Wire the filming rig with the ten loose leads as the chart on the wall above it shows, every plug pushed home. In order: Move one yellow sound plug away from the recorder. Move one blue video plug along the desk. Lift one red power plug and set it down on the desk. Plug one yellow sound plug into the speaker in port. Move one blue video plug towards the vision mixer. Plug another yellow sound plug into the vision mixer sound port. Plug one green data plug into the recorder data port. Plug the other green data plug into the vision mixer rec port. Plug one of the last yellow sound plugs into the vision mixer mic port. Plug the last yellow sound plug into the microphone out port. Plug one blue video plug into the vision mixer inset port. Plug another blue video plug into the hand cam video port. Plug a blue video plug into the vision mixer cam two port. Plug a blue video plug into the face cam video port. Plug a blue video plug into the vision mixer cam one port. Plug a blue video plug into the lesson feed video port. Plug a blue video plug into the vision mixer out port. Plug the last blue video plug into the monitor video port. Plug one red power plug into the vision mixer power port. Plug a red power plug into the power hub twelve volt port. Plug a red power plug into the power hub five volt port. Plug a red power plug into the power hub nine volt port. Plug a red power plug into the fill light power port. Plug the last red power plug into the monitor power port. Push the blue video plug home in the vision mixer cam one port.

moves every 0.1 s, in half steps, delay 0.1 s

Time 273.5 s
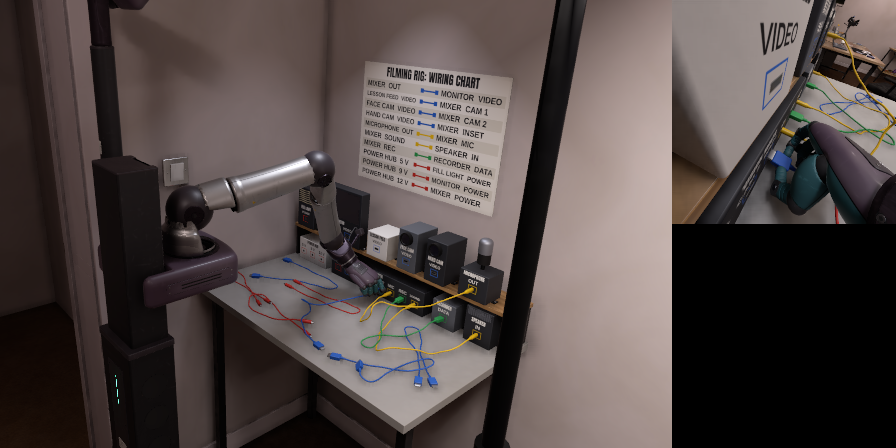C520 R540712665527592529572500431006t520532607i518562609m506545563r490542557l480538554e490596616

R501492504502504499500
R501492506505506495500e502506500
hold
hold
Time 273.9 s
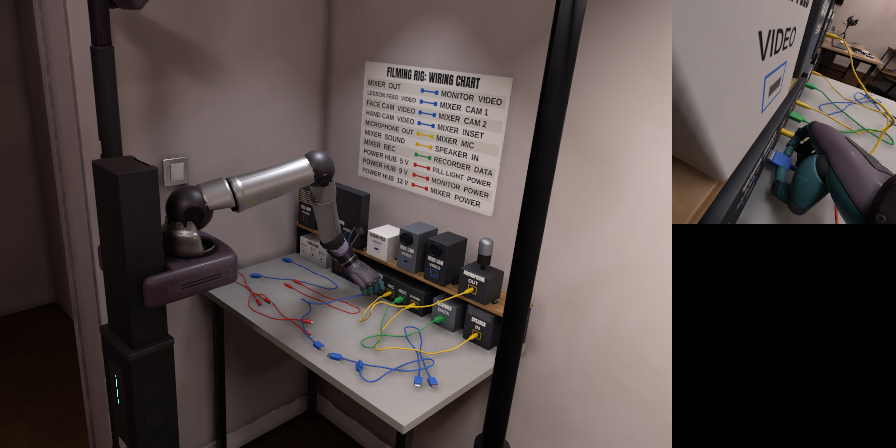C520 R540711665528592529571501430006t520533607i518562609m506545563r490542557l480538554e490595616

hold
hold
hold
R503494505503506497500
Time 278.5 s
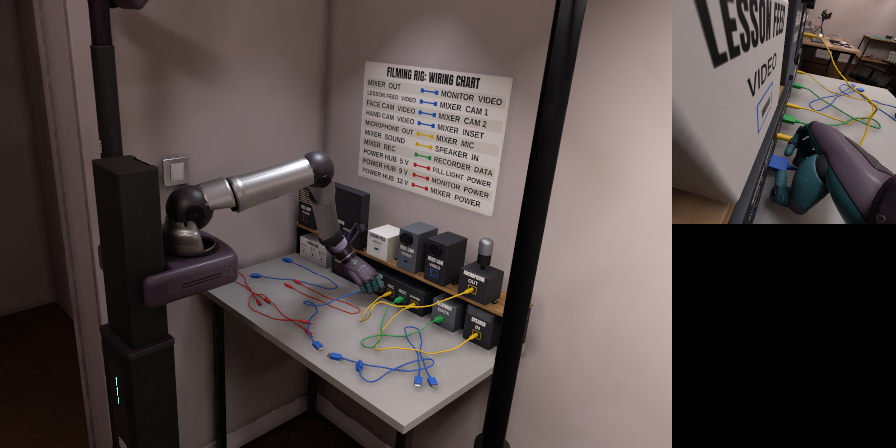C520 R540708665538588528559501419012t518528607i517566608m506544574r490540566l479539559e489596617

R419466401500548502500
R407476380500568502500
R401486364497588503500
R398492355497600505500
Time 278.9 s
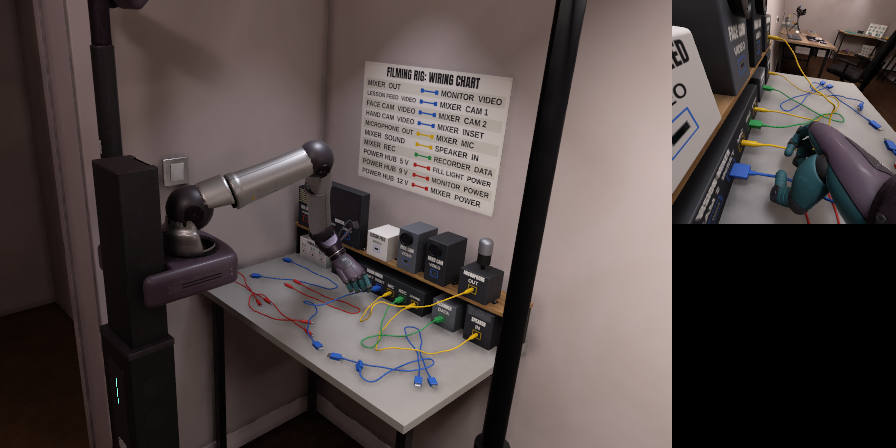C520 R529703652542589521542502409012t518528607i517566608m506544574r490540566l479539559e488588613

R399496351496610507500
R399498351498614508500
R400502349499616506500e527506418
R402506350501614506500
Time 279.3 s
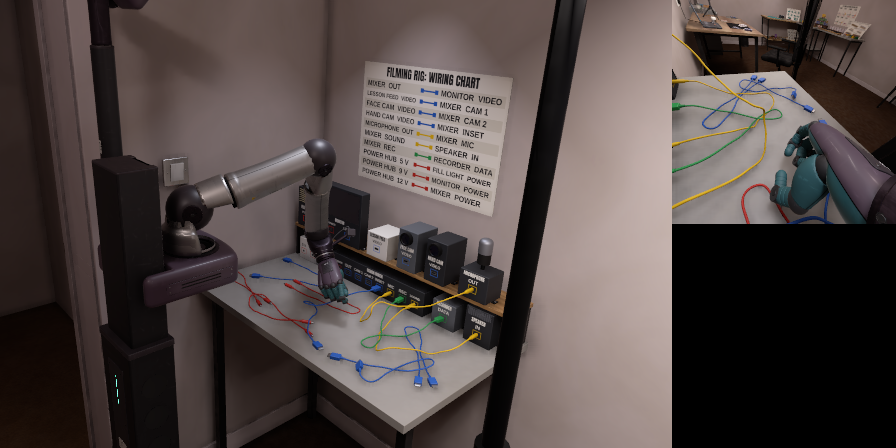C520 R514702629544590496489501401012t518528607i517566608m506544574r490540566l479539559e490586607

R410510360501606506500
R419514374501596506500
R437516401501576504500
R453516427501556504500
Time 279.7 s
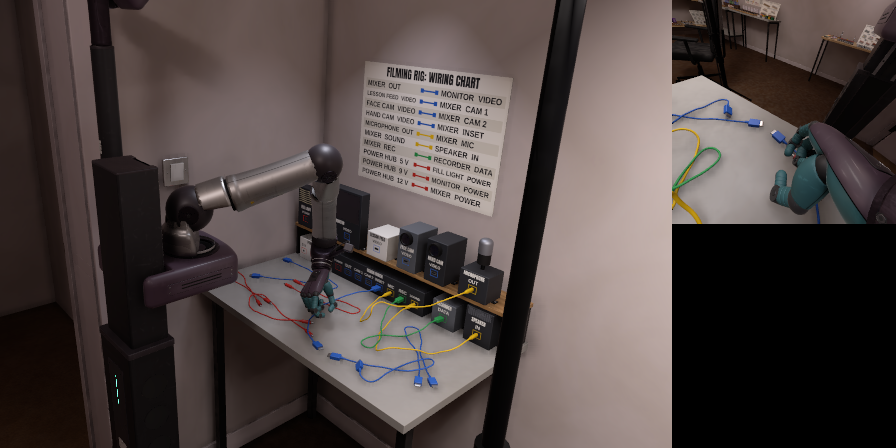C520 R500703606533591474437501422012t518528607i517566608m506544574r490540566l479539559e494586592

R471512456501534502500
hold
hold
hold
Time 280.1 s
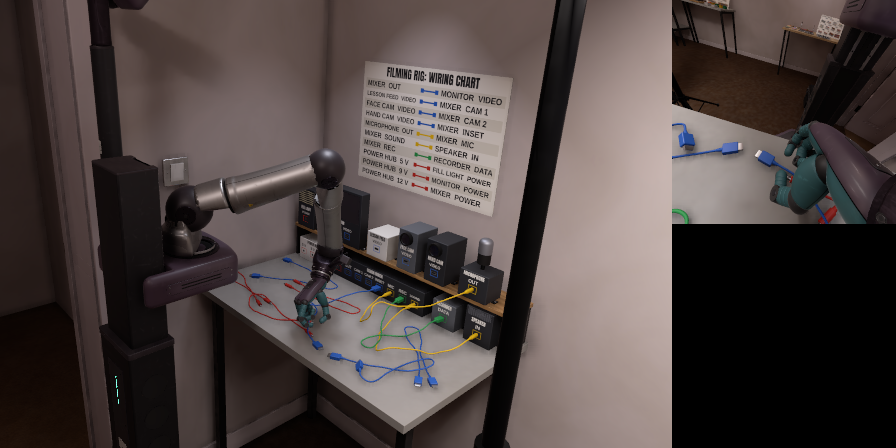C520 R494705597524592468420500440012t518528607i517566608m506544574r490540566l479539559e495587584

hold
hold
R500506490500502500500t499496500i499504500
R503518480500506500500
R504534466498512500500i500503500
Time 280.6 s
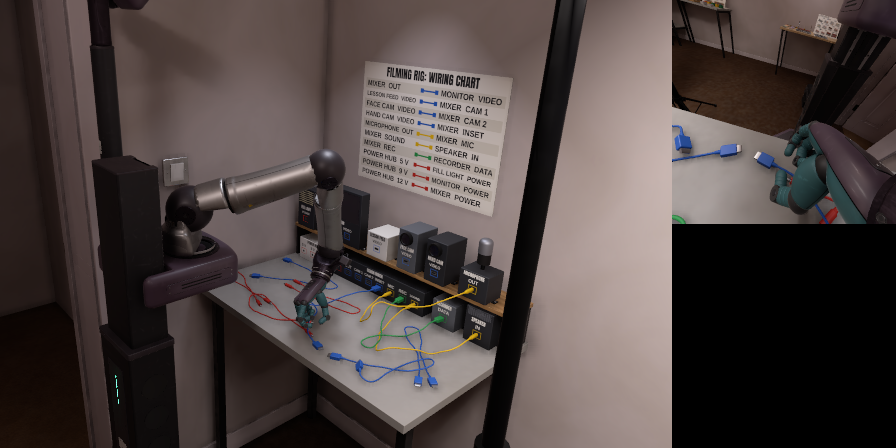C520 R494705596524592468419500441013t517527607i517567608m506544574r490540566l479539559e495587583

R505546460498516500500
R504550464500516500500
R504548474
R501538486
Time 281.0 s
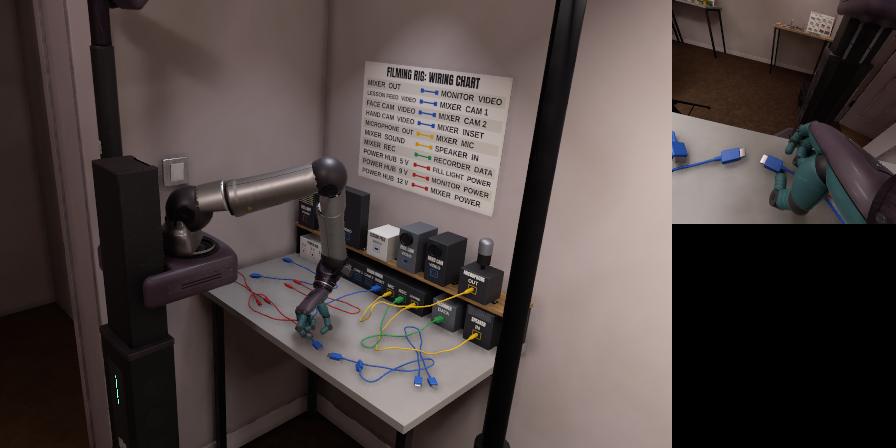C520 R494712591521591465415500447018t517524607i517570608m506544574r490540566l479539559e497592581

R499526494
hold
hold
R498502500
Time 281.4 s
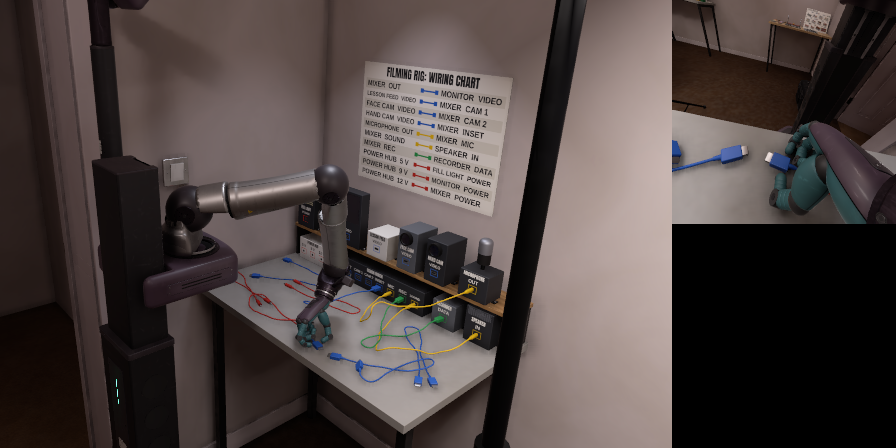C520 R495717589520592465414500449018t517524607i517570608m506544574r490540566l479539559e498596580

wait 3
Rt500499500
hold
R498500500
hold
hold
Rt500505500i500495500
R498502500
Ri500495500
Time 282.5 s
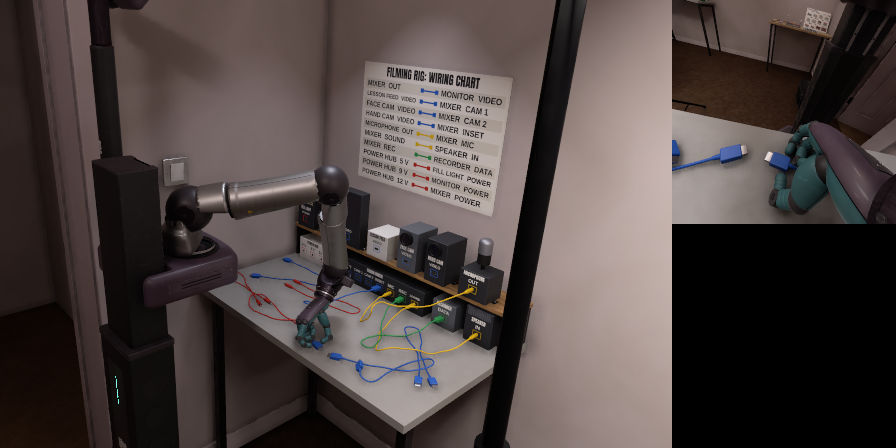C520 R494717589520592465414500449015t517525606i517568608m506544574r490540566l479539559e498596580

Ri501495500
Ri501495500
Rt500497500i501495500
Ri500495500
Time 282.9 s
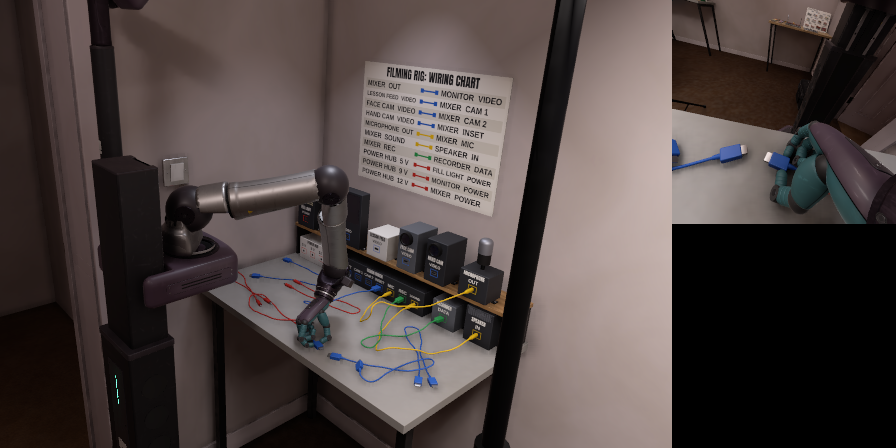C520 R494717589520592465414500449010t518528606i518562608m506544574r490540566l479539559e498596580

Rt500505498i500495497
Rt502518493i503486491m500500497r500500497l500500498
Rt503528486i505479483
R498502500t503527485i505477483m500500497r500500497l501500497
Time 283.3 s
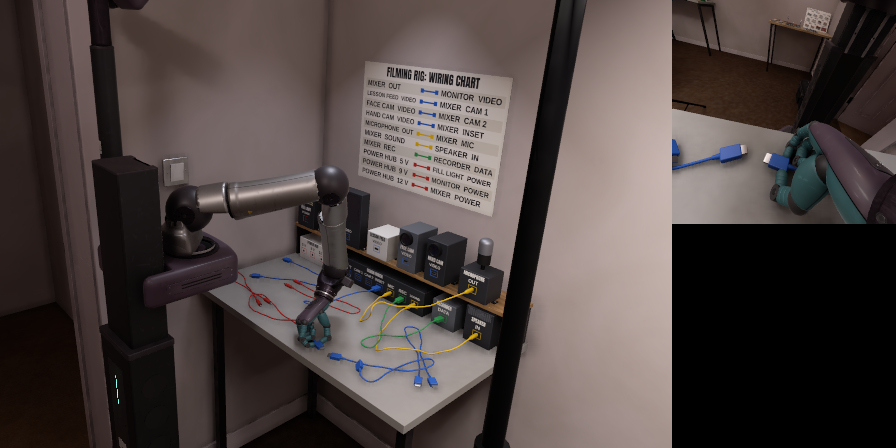C520 R494717589520592465414500449008t518529606i520560608m506544573r490540565l479539558e498596580

Rt502524487i503478485m500500497r500500497
Rt503526484i505476482m500500497r500500497l501501497
Rt503528481i506474479m500500497r500500497
Rm500500497r500500497l500500498
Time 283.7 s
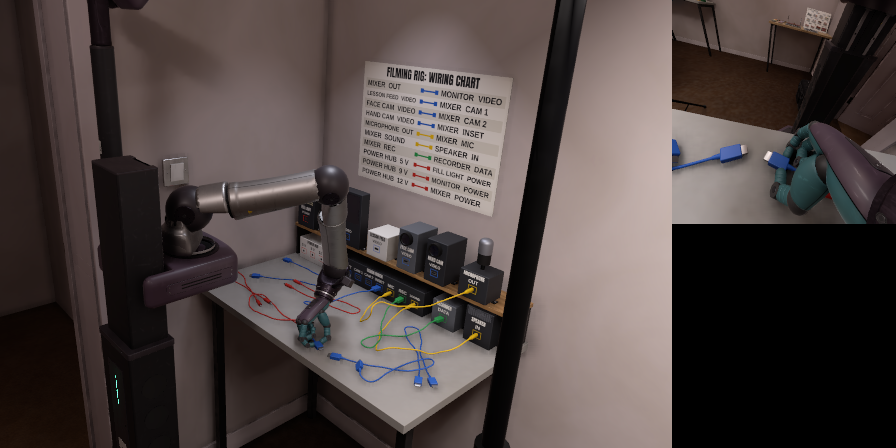C520 R495717589520591465414500449007t519530607i518561608m506544569r490540561l479540555e498596580

Rm500500497r500501497l500500498
Rm500500497l500500498
hold
R497502497m500501497r500501498l500501498
hold
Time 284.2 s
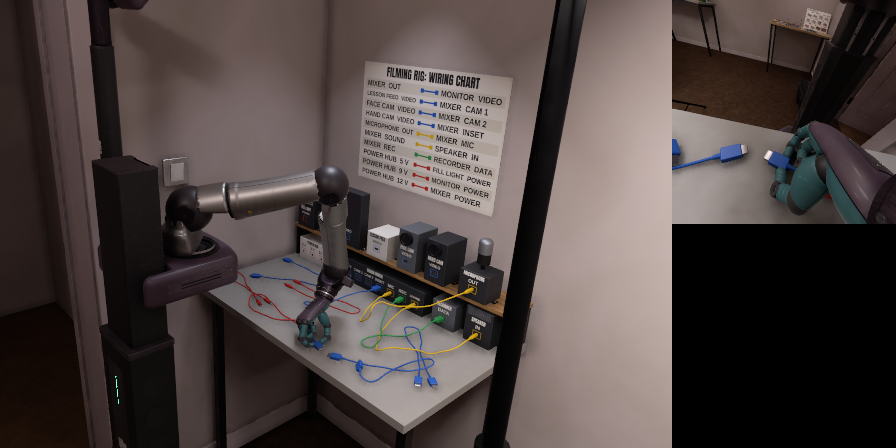C520 R495717589520591465414500449006t520531607i518561608m506544565r490541558l479540553e498596580

hold
Rr499501499l502497503
hold
hold
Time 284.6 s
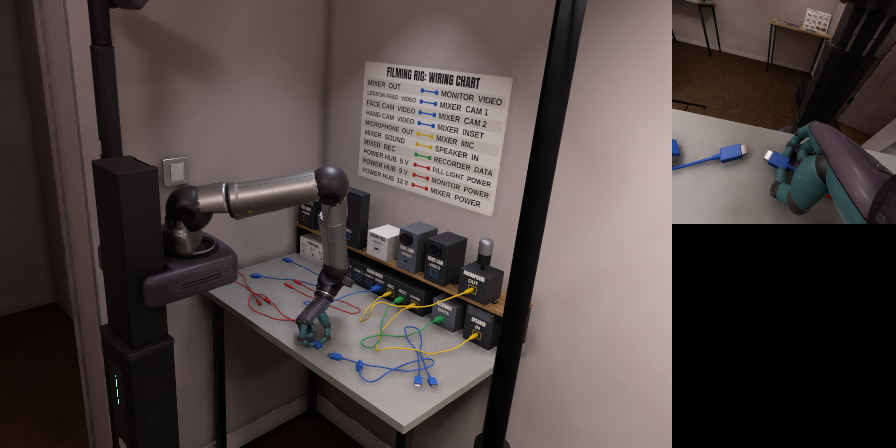C520 R495717589520592465414500449007t520531607i518561608m506545563r490542556l479539552e498596580

hold
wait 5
R498494500
R498480500
R504452501500496500500
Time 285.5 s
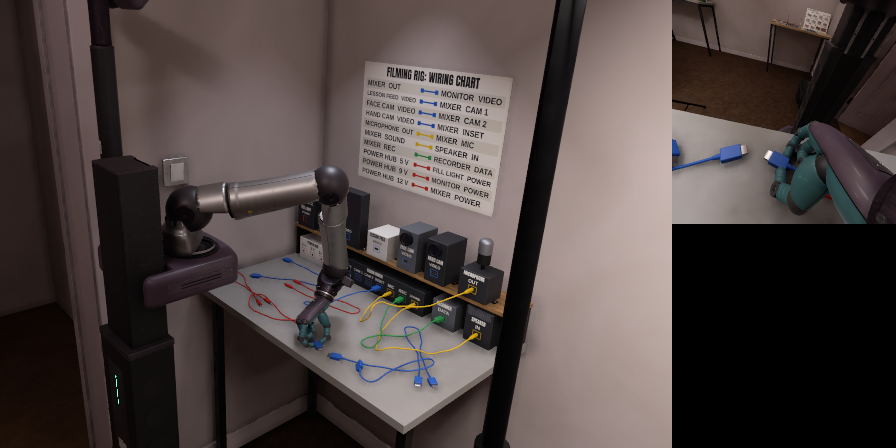C520 R494717589520592465414500449007t520532607i518562608m506545563r490542556l480538554e498596580

R510420502500492500500
R519384508500482500500
R530354511500474498500
R540334515500468500500
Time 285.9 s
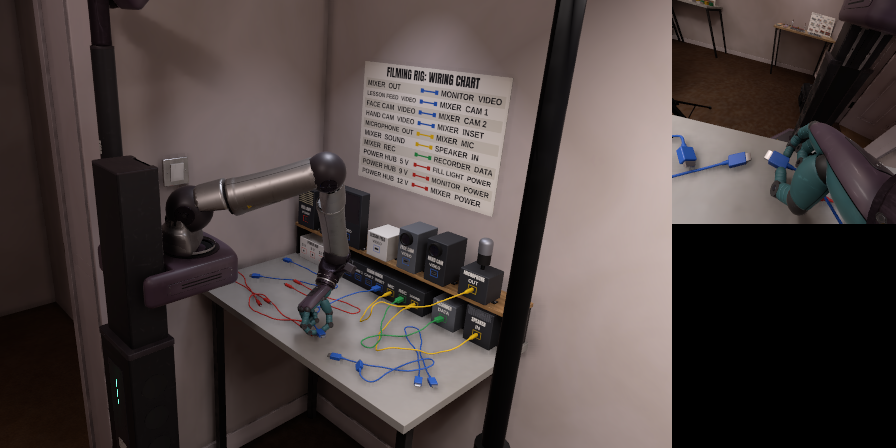C520 R497704590522592467417500444007t520532607i518562609m506545563r490542556l480538554e496588579

R547328517498462500500
R560342522498450500500e438396494
R578366528498438500500
R600406536500420500500
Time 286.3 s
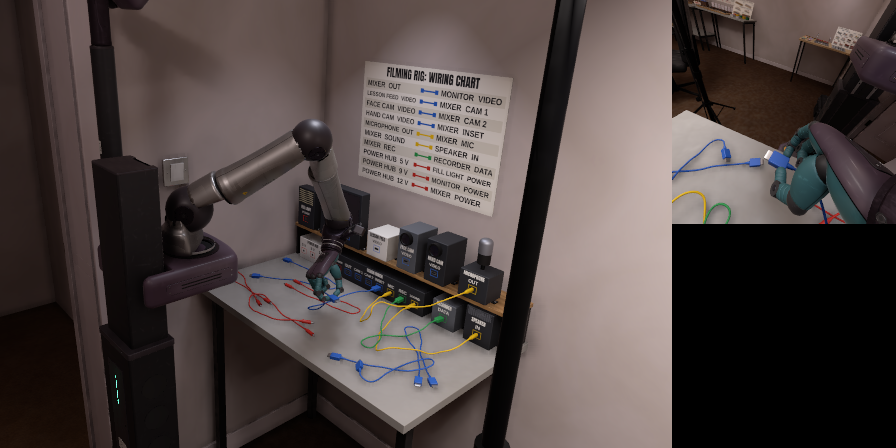C520 R505679593529592472431500427007t520532607i518562609m506545563r490542556l480538554e486568578

R623442543500404500500
R640470549500390500500
R650486552498384500500
R656494553498380500500
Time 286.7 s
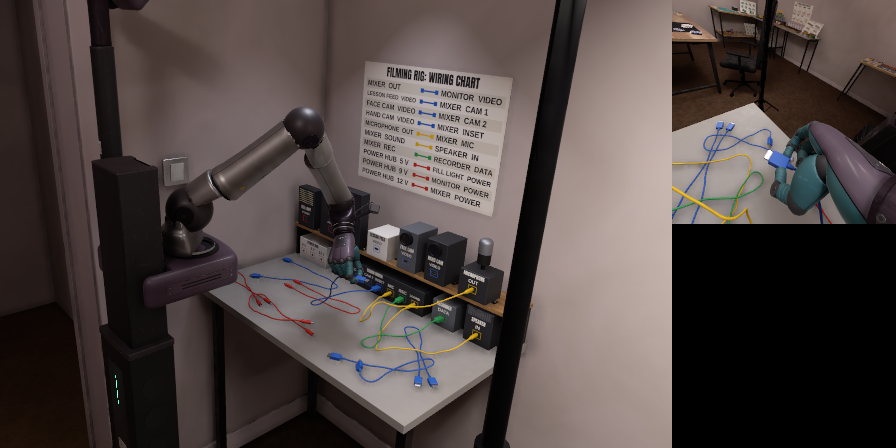C520 R524670601538592491475501403007t520532607i518562609m506545563r490542556l480538554e481562578

R658502553498380500500
R656518553500382500500e519526463
R652532554500388500500e530544460
R634544550500404500500
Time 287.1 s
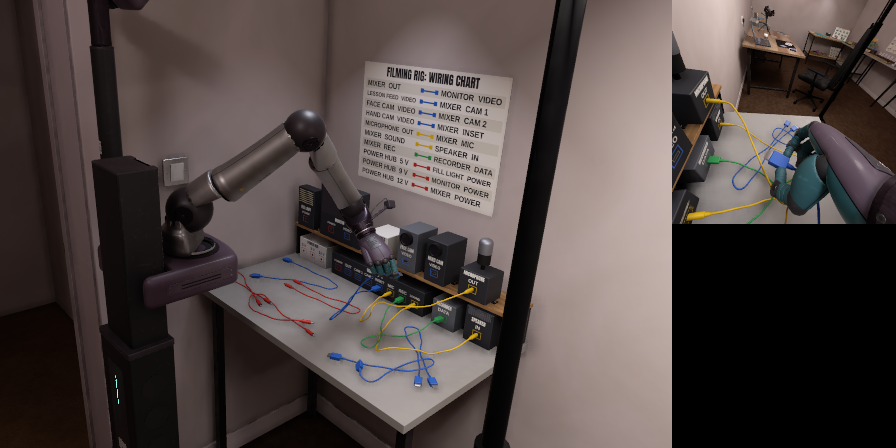C520 R549671610536592514536500407007t520532607i518562609m506545563r490542556l480538554e482563575

R613544545500424500500
R580534535500450498500
R551522526500470498500
hold
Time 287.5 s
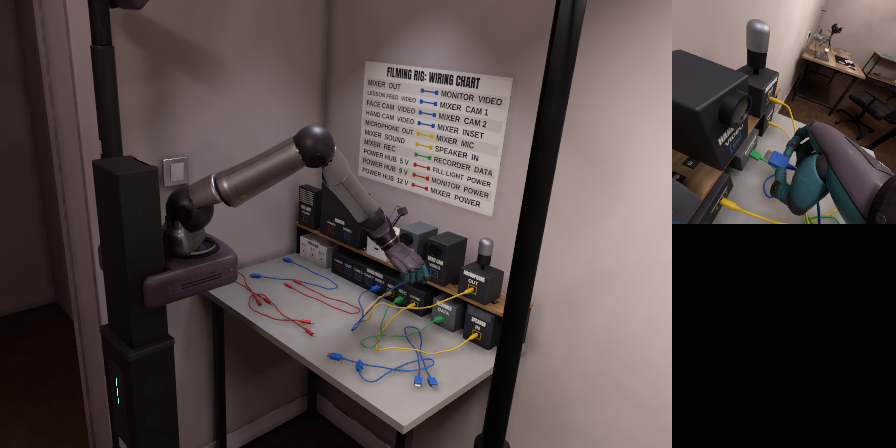C520 R565677617527593526569500428007t520532607i518562609m506545563r490542556l480538554e487571571

hold
R503500503
hold
hold
hold
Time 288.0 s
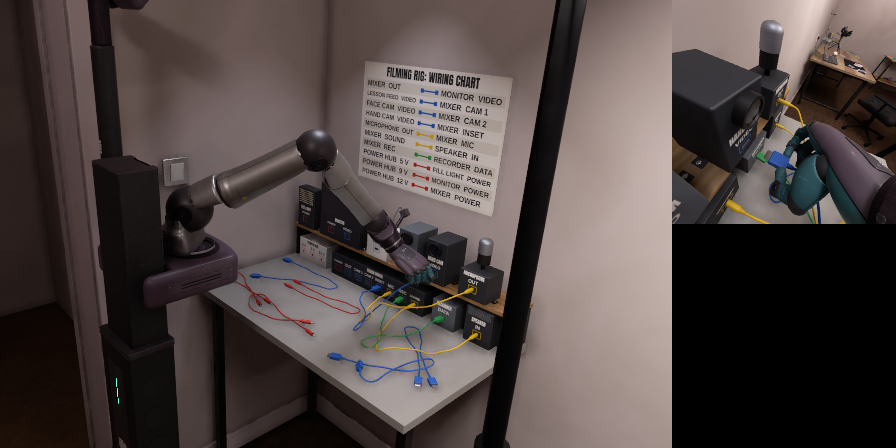C520 R568678619526592528572500431007t520532607i518562609m506545563r490542556l480538554e489573572

R505500505500500498500
R511500513503500497500
R523500524503498497500
R530500532505498495500
R530498532
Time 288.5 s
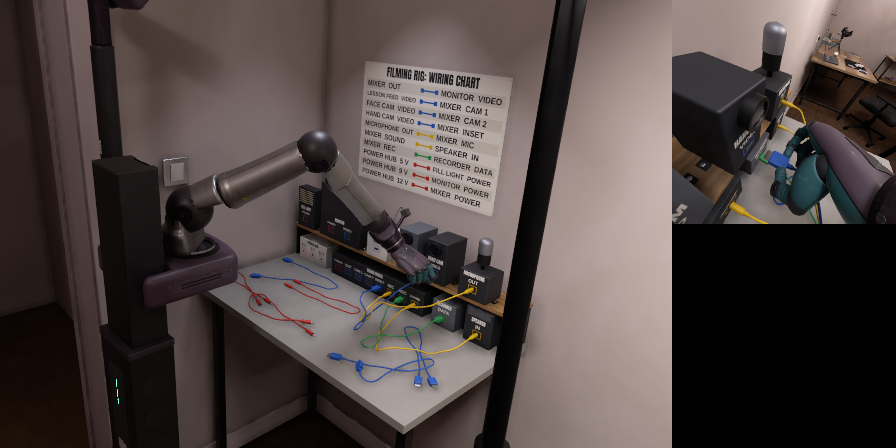C520 R570678621527592529572500431007t520532607i518562609m506545563r490542556l480538554e490574573

R525498526503500497500
R516496518502502499500
R510496511500504498500
R505496505
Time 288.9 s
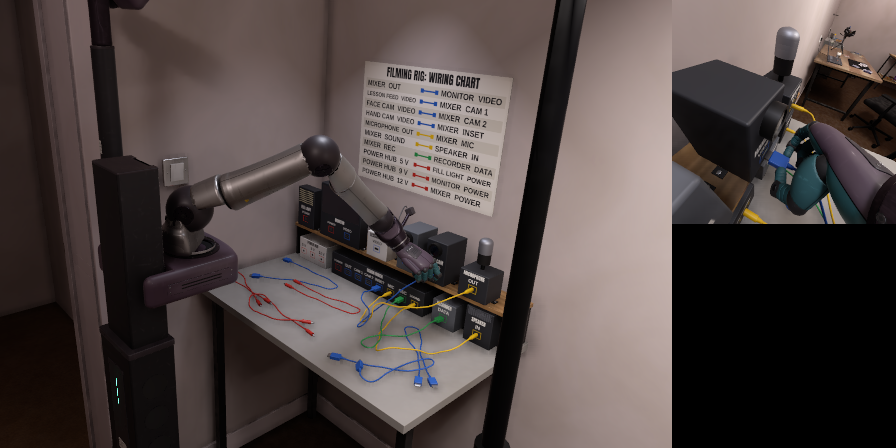C520 R574678625529591530573500431007t520532607i518562609m506545563r490542556l480538554e491577575

hold
R501498502500502500500
hold
hold
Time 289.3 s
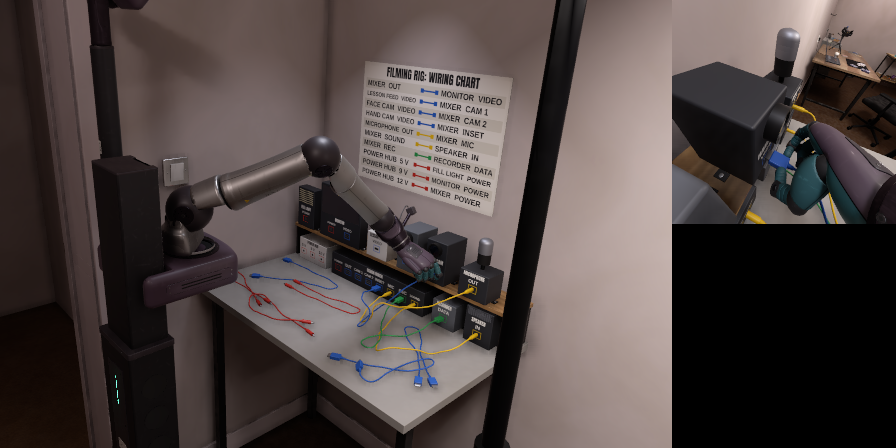C520 R575678626530591530571500430007t519532607i518562609m506545563r490542556l480538554e492578576

hold
R501496506500508500500
R502496509500516500500
R505494514500522500500
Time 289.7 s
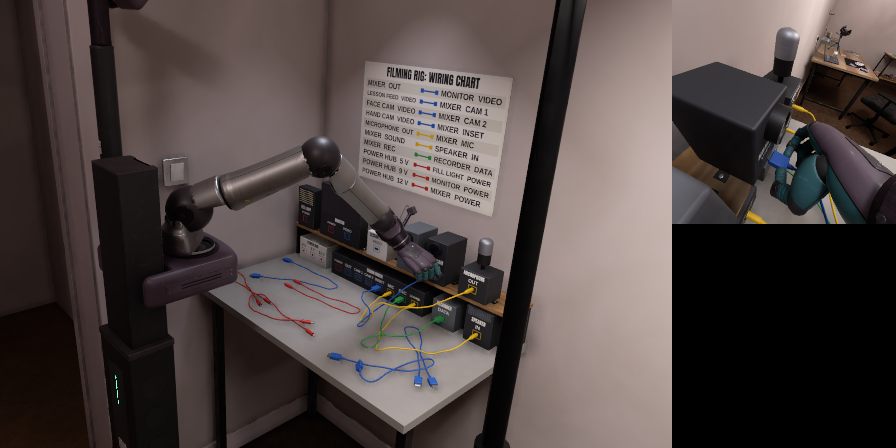C520 R575678626530591529570500428007t519532607i518562609m506545563r490542556l480538554e492578576

R510494517500522500500
R512492517502518500500
R512492517502512500500
R513490515
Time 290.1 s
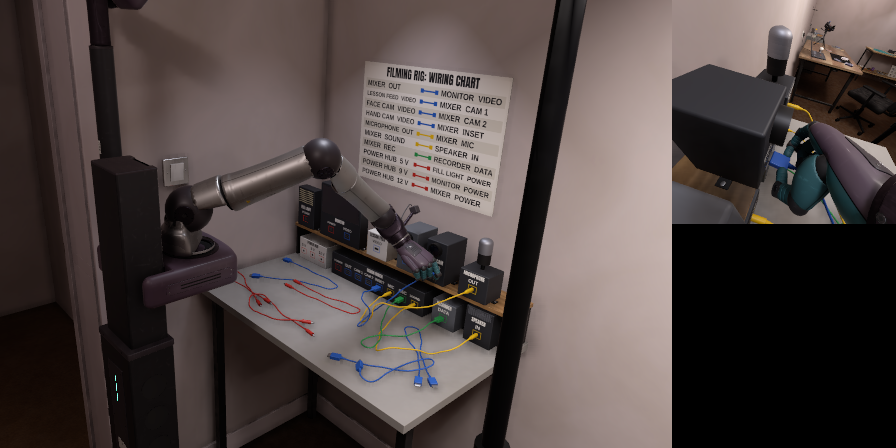C520 R575678627533591526561500421007t517532607i518562609m506545563r490542556l480538554e492580580

R509492512500504498500
R506494510
hold
hold
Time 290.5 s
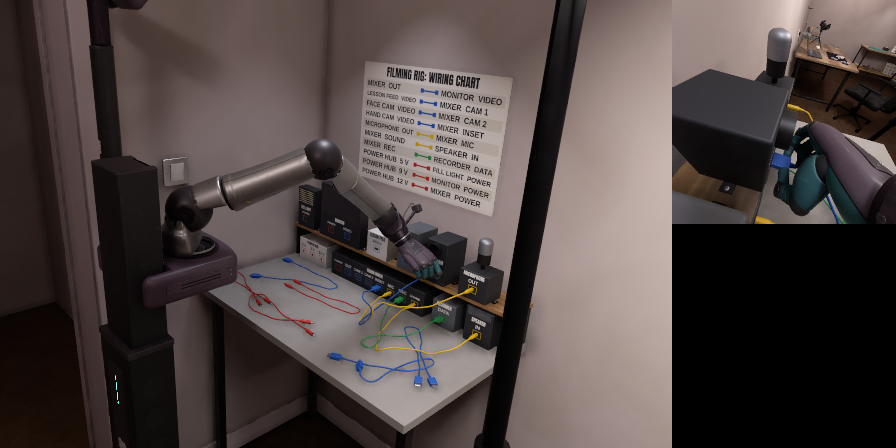C520 R576677627534591525559500419006t516533606i518563609m506545563r490542556l480538554e493581582

hold
R504494511
R506494512
hold
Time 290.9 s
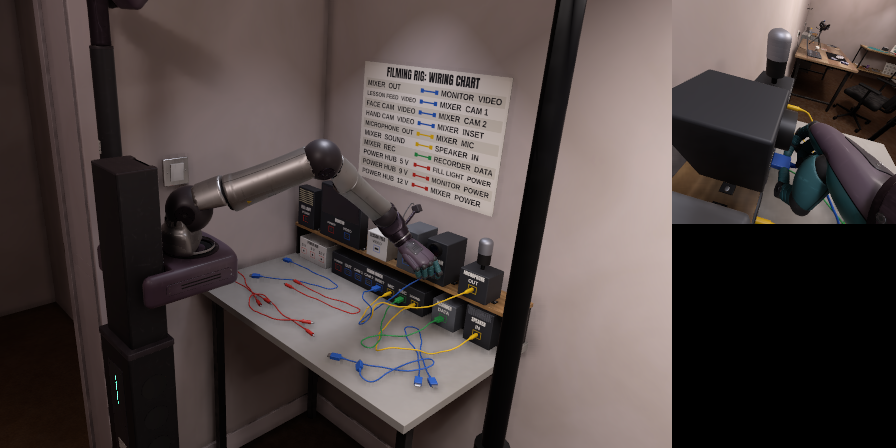C520 R577677627534591525559500419006t515533606i518563609m506545563r490542556l480538554e493581582

hold
R499496506
R494498499
R493498496500500500500
R491500494
